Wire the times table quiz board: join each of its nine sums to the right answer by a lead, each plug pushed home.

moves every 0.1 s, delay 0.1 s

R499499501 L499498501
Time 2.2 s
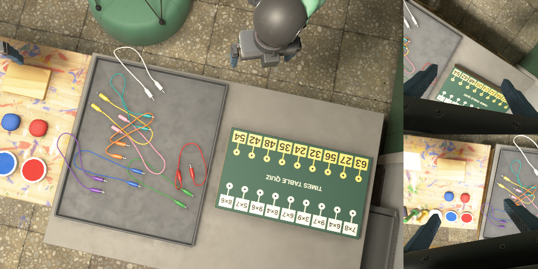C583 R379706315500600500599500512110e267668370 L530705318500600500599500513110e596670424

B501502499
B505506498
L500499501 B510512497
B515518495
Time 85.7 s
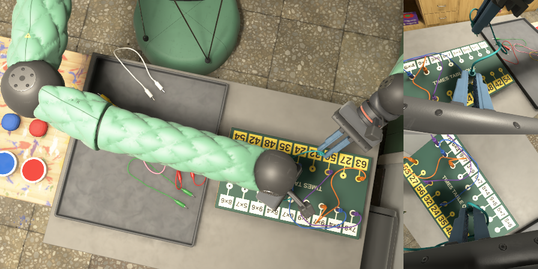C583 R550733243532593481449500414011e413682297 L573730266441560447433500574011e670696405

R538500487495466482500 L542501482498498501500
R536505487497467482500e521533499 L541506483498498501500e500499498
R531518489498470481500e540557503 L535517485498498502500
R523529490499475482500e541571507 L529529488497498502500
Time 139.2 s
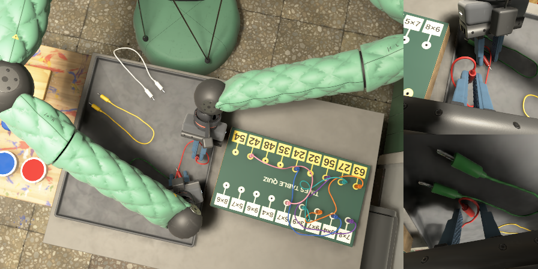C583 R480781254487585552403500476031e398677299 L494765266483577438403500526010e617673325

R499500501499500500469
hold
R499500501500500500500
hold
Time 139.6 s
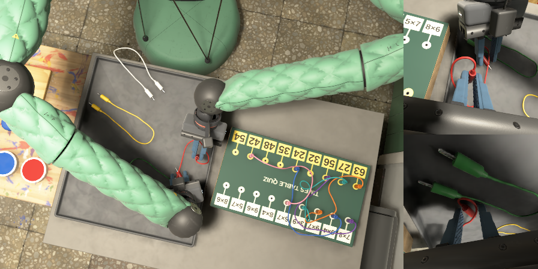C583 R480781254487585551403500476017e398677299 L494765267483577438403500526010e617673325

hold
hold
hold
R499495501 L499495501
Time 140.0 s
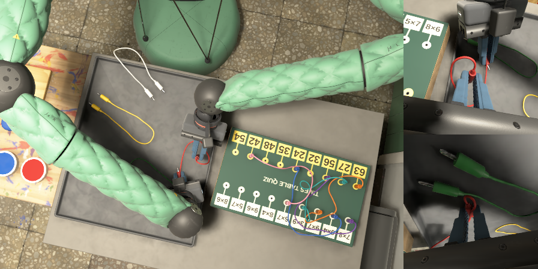C583 R480781254487585552403500476011e398678298 L494765267483577438403500526010e616673325

R500489501e508500499 L499488501
R500473501e506490501 L499473501499500499500e500486503
R500457501499499500500 L499458502e503476507
R500443501497497499500 L503445503499501500500e508471514
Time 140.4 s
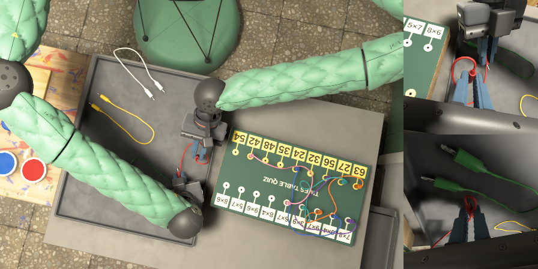C583 R480777254487585551403500476011e398674299 L494760266484576438403500526010e617670326

R504437501493493498500 L511441503499503500500e519472523
R514434495487487495500 L527447502498507501500e534482536
R525436489482481493500 L542458502496509501500e547495546
R536447483479477491500 L554476502496511502500e554510553
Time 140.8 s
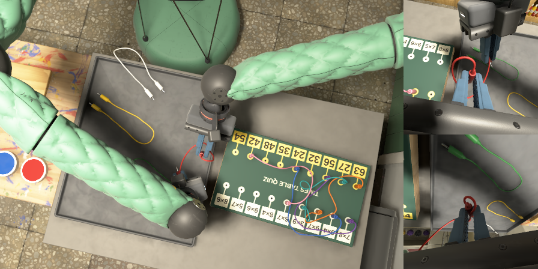C583 R483752253486590540406501466011e396657304 L499738267480575437405501530010e626658337

R544459479477476488500 L558489500496512502500e554519556
R548475480478475484500 L560497498495512502500e551525558
R547487482480475482500 L558498497495512502500e544525557
R547494484481474480500 L558498495495512503500e538526556
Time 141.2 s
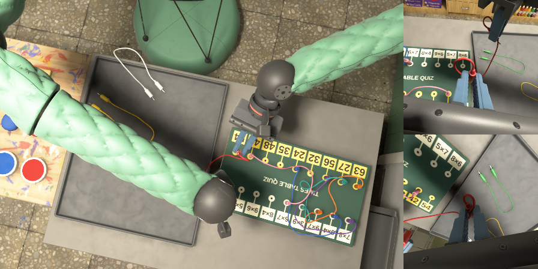C583 R501735246494600507423500437011e399646307 L523731267468570437411500546011e648664361

R549497487482474478500 L557498493496512503500e533532552
R549498490485476477500 L556498491496512503500e524531543
R548499492487476476500 L555499488496512503500
R547500494489476476500 L553499486496511503500
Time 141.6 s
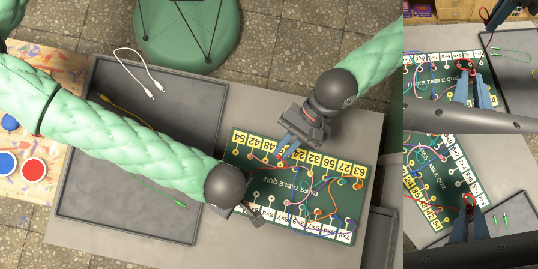C583 R521733240524596486451500413011e397652305 L547731265454565439420500560011e662676385

R546503497492477476500 L551502485496511503500
R542512499494477475500e504568485 L546510486496511503500
R535524499496476474500e505574488 L539522488496511503500
R523537499498477474500e505579491 L527536492496511503500
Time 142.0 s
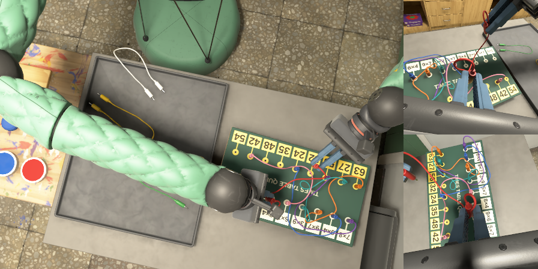C583 R541735238558581490483500401011e395673300 L569733259442559444431500572011e667685397

R511549500500479476500e506582495 L514547496497510503500e499511492
R503552500501485481500e508575499 L505550499498508502500e495516483
R499548501501491488500e510565501 L500544500498505501500e496518482
R499535502501495494500e512545502 L499536502
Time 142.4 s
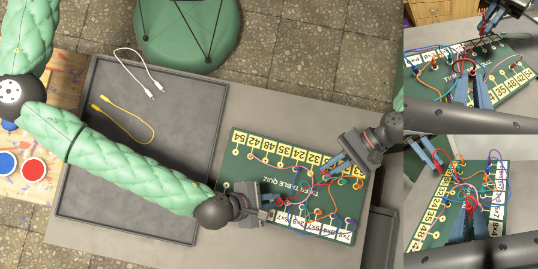C583 R548753238581558510512500401011e395702298 L578751256432554451441500581011e667691395

R499521503e510528502 L499522503
R499507502500500500500 L500505502
L499500502
hold
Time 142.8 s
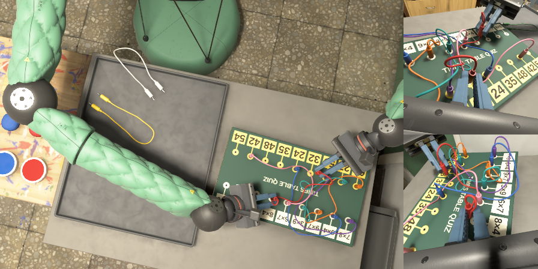C583 R548764238583553514517500401011e396712298 L578762256431553451443501582011e667695394

hold
hold
hold
hold
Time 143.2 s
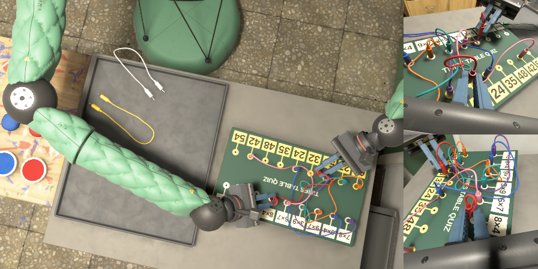C583 R548764238583554514516500401011e396712298 L578762256431553452443501582011e667695393

L499497501
L499497501
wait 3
L499499501501501500500
L499500501
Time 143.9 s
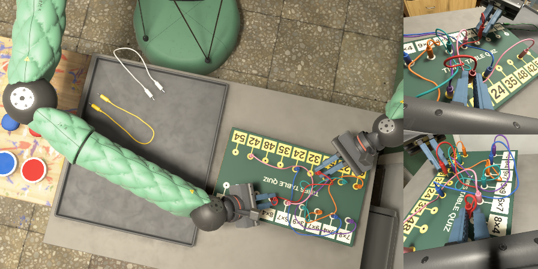C583 R547764238583554514516500401011e396712298 L578762256431553452443501582011e667695393

R499499501 L499502501
R499500501 L499504502
R499501501 L498503502
R499501501 L497501501
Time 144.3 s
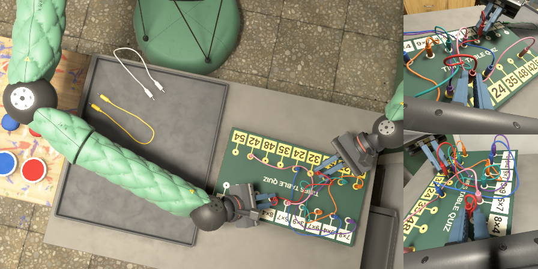C583 R547764238583554514516500401011e396713298 L578764256430554453444500583011e666695393

R499501501 L496500501
R499501501 L495499501
R499500501500500499500 L495498501
R499499501 L496498501
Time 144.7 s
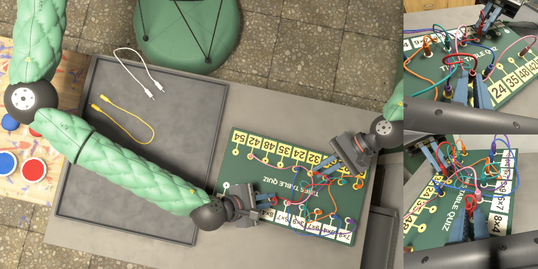C583 R547765238583554514516500401011e396713299 L577765256430554453444500583011e666696392

R499500501 L497499501
R499501501 L498501501
R499503501 L499502501
R499504501 L499503501
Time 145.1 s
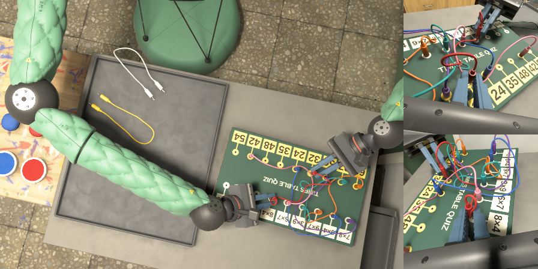C583 R547766238584553514516500401011e396715299 L576765256430554453444500583011e666696391

R500504501 L499504502
R499505501 L499505502
R499506501 L499506501
R499507501 L499507501501500500500
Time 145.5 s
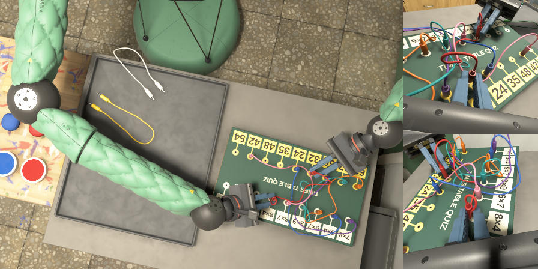C583 R548768238584553514516500401011e396716299 L576767256430553452444500583011e666696391

R499507501 L499507501
R499508501 L499508501
R499509501 L499509501
R499509500 L499509501
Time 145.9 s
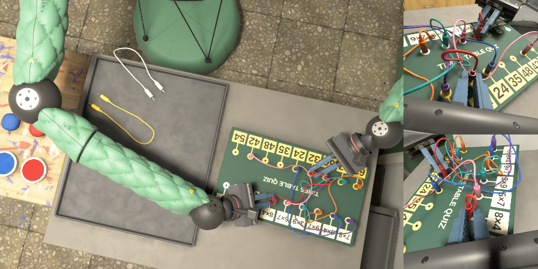C583 R548769238584552514516500401011e397718299 L576768256430552452444500583011e666697390

R499507501
hold
hold
R499503501500500501500 L499503501501500499500
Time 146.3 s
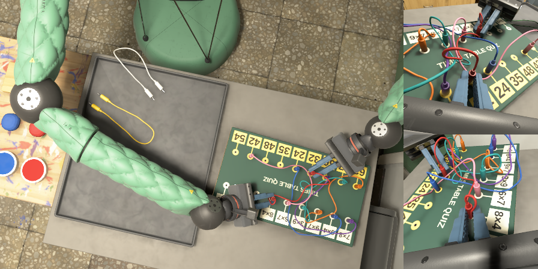C583 R548770238585552514516500401011e397719299 L576769256430552452444500583011e666698390

R500500501 L499500501
R500499501499500500500 L499499501500500500500
R500499501499500500515 L499498501500500500516
R500498501
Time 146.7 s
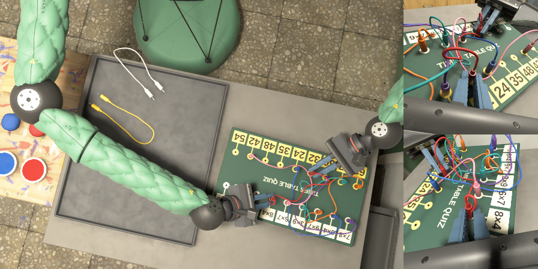C583 R548770238585551514517500401011e397719299 L576769256429552452444500583011e666698390

hold
hold
R497496502 L499496502
R495495501 L502494504
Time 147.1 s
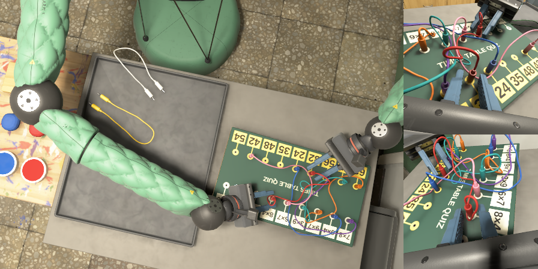C583 R548770238584552514517500401026e397719299 L576769256429552452444500583027e666698391

R490492500 L506492507
R482486499 L514486511
R475480497 L520479514
R476470497 L518470514
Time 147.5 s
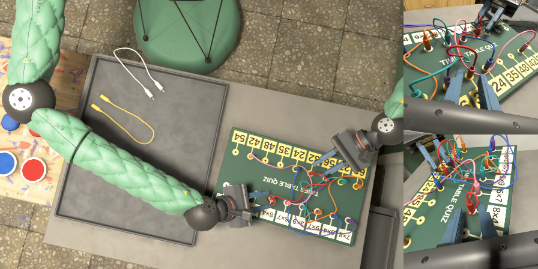C583 R543767237584552514516500401026e393717300 L580766259429552452444500583027e667697395

R484461499 L511461510
R491449499500502500500e497469497 L505449504501501499500
R494441499500505502500e497458497 L501441501502502498500e500488499
R489443494500513506500 L498444500503505495500e497485489
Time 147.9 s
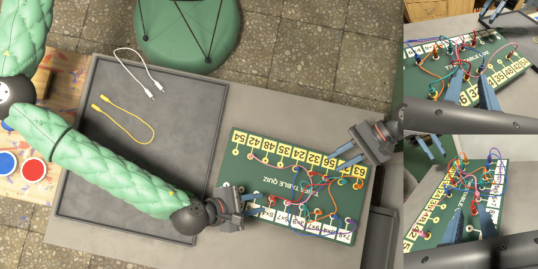C583 R537749236585552512514500401026e386708300 L585748262430553453444500583027e669696404

R481451490500521509500e489441504 L497452501505508491500e495483480
R475469486501526511500e491446506 L497471501506510488500
R473486484502528511500e498452506 L497486500506510487500
R473494483503529511500e509443507 L498496499506510487500
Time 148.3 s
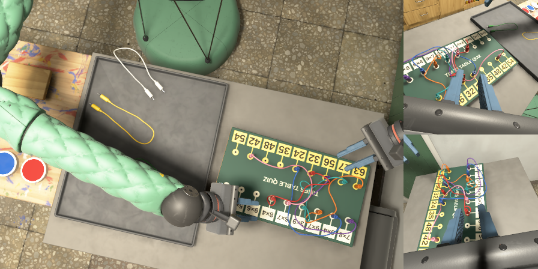C583 R529733231577563488484500401026e379682302 L584732262433565465454500589027e668689400

R472497482504531512500e522431509 L497498500506511486500
R470497482506531512500e534427512 L498498501506511486500
R467497481508533512500e543435512 L497498502505512485500
R465498479509535512500 L495499502505512483500
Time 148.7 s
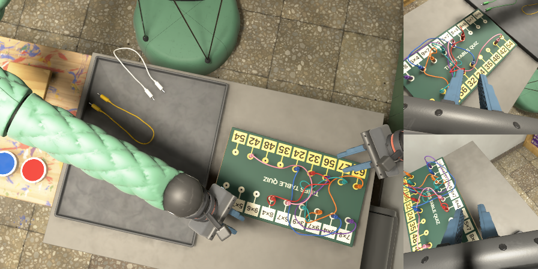C583 R518732223555575464444501417026e384652307 L584732261443580481469500595027e665684390

R463499478511536511500 L489499503504512482500
R463500478512536509500e532494497 L480500505503512483500
R463501479513536507500e524512490 L465500510502512483500
R462501481514537506500e518524486 L450500513502513482500
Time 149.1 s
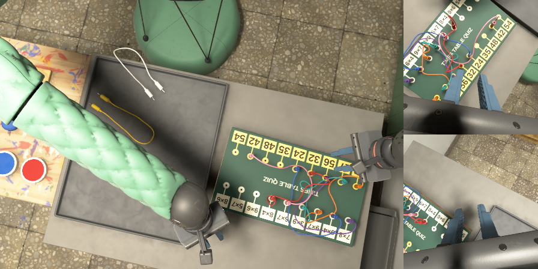C583 R503732213522587457410501456026e397636312 L578732263462592494486500599027e660677379

R464501485515536504500e517527485 L442499514501512482500
R464501488516536502500e519525486 L437499512500512482500
R465501491516535500500e519522488 L434499506499513483500
R467501495515535498500 L434500498499512483500
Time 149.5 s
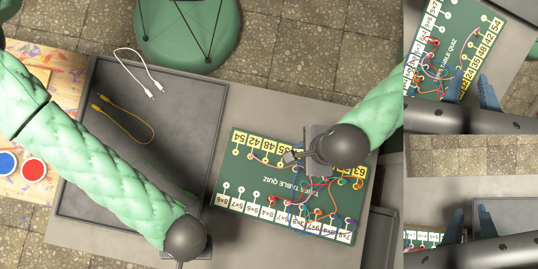C583 R488733205499596471400501506026e401641309 L553733267486599500504500600027e649666362

R468500498514535496500e502532487 L431500491498512483500e434472436
R468500500513535494500e493535488 L428500485497512483500e428483434
R466502503513534492500 L426499477496513483500e427512432
R468500505511533491500 L427502471496512484500e428536433
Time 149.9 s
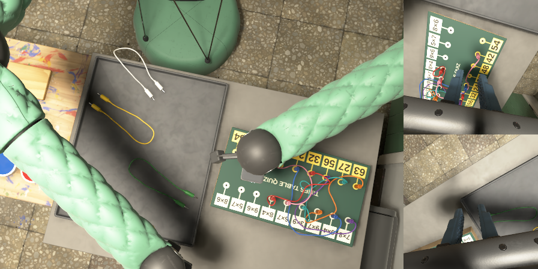C583 R475733204497600493416501554026e399648306 L525733261511599498521500598027e625655338

R472500506509532491500 L432506467495511486500e423527442
R474499506508531490500 L436510466494511486500
R472499508508532488500 L442522470493512485500
R469499508506534487500 L452538476493512485500
